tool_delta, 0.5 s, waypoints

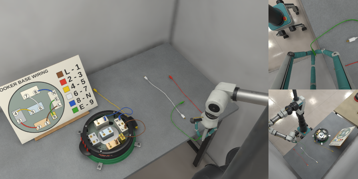R 353 1115 627, 0 100 0, 35 0 94, 4, tips 0 -6 199, 11 6 200, -6 3 198. Base. Camera 1127, 1 77 64, 100 -1 0

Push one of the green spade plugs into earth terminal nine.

R500500500500500500496t500504498i491494497m506499498 B500500500
